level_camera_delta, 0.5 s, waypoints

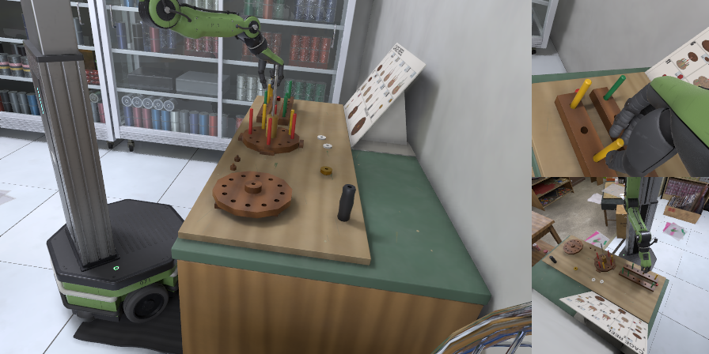R 33 326 1297, 0 100 0, 88 0 48, 15, tips 15 32 124, 24 62 125, 6 62 126, -10 41 66. Base. Camera 1169, 3 48 88, 100 -7 0

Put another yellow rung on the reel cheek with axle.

R500500500500500500485t500508500i500490500m500488499r500500500 B500500500
